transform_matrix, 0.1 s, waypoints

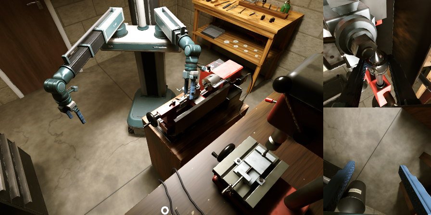R 745 -232 183, 0 0 -100, 31 95 0, 80. L 576 360 228, 58 -2 -81, 64 63 44, 37. Camera 1275 336 942, -64 -12 -76, -12 99 -5
right matrix: -0.951 0.311 0.000 0.745 0.311 0.951 0.002 -0.232 0.001 0.002 -1.000 0.183; gripper: 0.080
left matrix: -0.500 0.640 0.583 0.576 0.778 0.628 -0.023 0.360 -0.381 0.442 -0.812 0.228; gripper: 0.037

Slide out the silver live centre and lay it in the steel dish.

right matrix: -0.950 0.311 0.000 0.745 0.311 0.950 0.002 -0.232 0.001 0.002 -1.000 0.184
left matrix: -0.501 0.638 0.585 0.572 0.775 0.632 -0.025 0.364 -0.385 0.441 -0.811 0.229; gripper: 0.000
